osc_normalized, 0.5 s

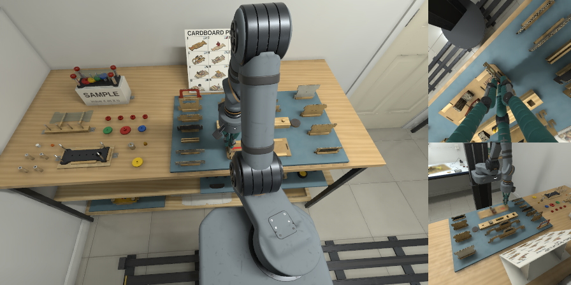R 453 72 74, 0 0 -100, 0 100 0, 9. Base. Camera 9 164 775, 54 -3 -84, -6 -100 0

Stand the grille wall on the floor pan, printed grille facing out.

[0.002, 0.005, -0.021, 0.000, 0.000, 0.000, 0.88, 0.000, 0.000, 0.000]
